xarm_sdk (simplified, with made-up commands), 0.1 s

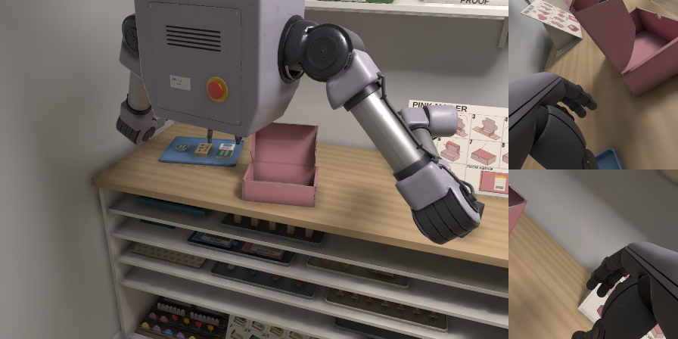R 449 -300 1095, 29 17 -94, 83 44 34, 52, tips 15 13 124, 24 80 126, 5 80 125, -14 81 121, -35 81 109. L 480 331 978, 2 -5 -100, -43 90 -5, 88, tips 14 5 124, 25 -99 125, 5 -99 125, -15 -99 122, -39 -97 106. Base. Camera -744 -523 1593, 77 46 -44, 51 -86 1
right.set_servo_cartesian([449.4, -300.2, 1095.3, 160.3, -0.6, 118.2])
right.set_gripper_position(460)
right.move_thumb(14.5, 13.5, 124.1)
right.move_index(23.5, 80.3, 125.6)
right.move_middle(5.0, 80.4, 125.4)
right.move_ring(-13.8, 81.0, 121.4)
right.move_little(-35.3, 81.5, 109.4)
left.set_servo_cartesian([480.2, 331.1, 977.7, -177.0, 0.1, -154.8])
left.set_gripper_position(782)
left.move_thumb(14.5, 4.8, 124.3)
left.move_index(25.2, -98.6, 125.4)
left.move_middle(5.0, -98.7, 125.3)
left.move_ring(-15.4, -98.5, 121.8)
left.move_little(-38.5, -96.7, 105.7)
base.move(0.0, 0.0, 0.0)

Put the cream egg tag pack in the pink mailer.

right.set_servo_cartesian([449.5, -300.1, 1095.0, 160.4, -0.6, 118.2])
right.move_thumb(14.7, 13.8, 124.9)
right.move_index(23.3, 80.1, 125.6)
right.move_middle(5.0, 80.5, 125.4)
right.move_ring(-13.7, 81.1, 121.4)
right.move_little(-35.7, 81.3, 109.4)
left.set_servo_cartesian([480.3, 331.2, 977.9, -177.0, 0.1, -154.8])
left.set_gripper_position(780)
left.move_thumb(14.6, 4.0, 124.4)
left.move_index(24.8, -98.6, 125.4)
left.move_middle(5.0, -98.9, 125.3)
left.move_ring(-14.9, -98.2, 121.7)
left.move_little(-38.6, -96.3, 106.3)
base.move(20.3, 17.2, -5.1)
